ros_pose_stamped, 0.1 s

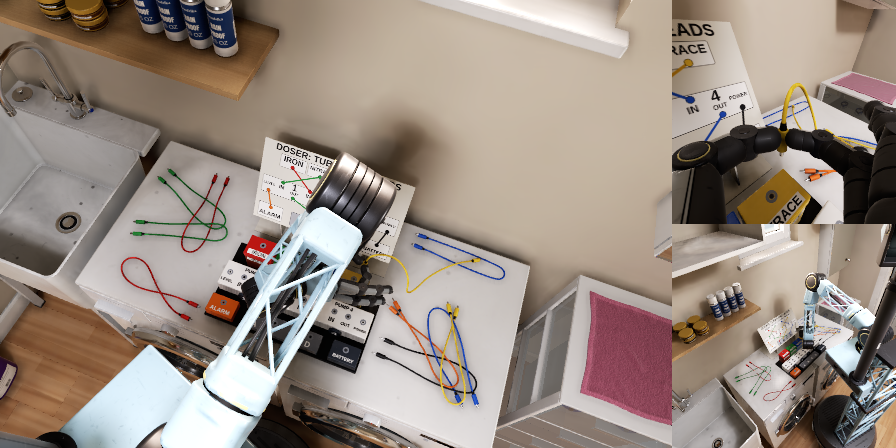R 661 83 210, 88 -42 -20, -43 -90 3, 3, tips 0 -15 158, 30 95 176, 0 11 160, -30 95 176. Base. Camera 169 -161 1401, 39 28 -88, 64 -76 5
pose: {position: {x: 0.6607, y: 0.0831, z: 0.2098}, orientation: {x: 0.758, y: -0.162, z: 0.614, w: 0.148}}
gripper: {position: 0.0032}
thumb: {thumb_x: 0.0000, thumb_y: -0.0150, thumb_z: 0.1584}
index: {index_x: 0.0303, index_y: 0.0949, index_z: 0.1762}
middle: {middle_x: 0.0000, middle_y: 0.0114, middle_z: 0.1603}
ring: {ring_x: -0.0303, ring_y: 0.0950, ring_z: 0.1764}
base: {forward: 0.0000, left: 0.0000, turn_left: 0.000}

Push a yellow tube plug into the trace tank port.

pose: {position: {x: 0.6480, y: 0.0971, z: 0.1839}, orientation: {x: 0.718, y: -0.143, z: 0.665, w: 0.145}}
gripper: {position: 0.0000}
thumb: {thumb_x: 0.0000, thumb_y: -0.0001, thumb_z: 0.1482}
index: {index_x: 0.0303, index_y: 0.0950, index_z: 0.1761}
middle: {middle_x: 0.0000, middle_y: -0.0123, middle_z: 0.1436}
ring: {ring_x: -0.0303, ring_y: 0.0958, ring_z: 0.1756}
base: {forward: 0.0001, left: 0.0000, turn_left: 0.000}
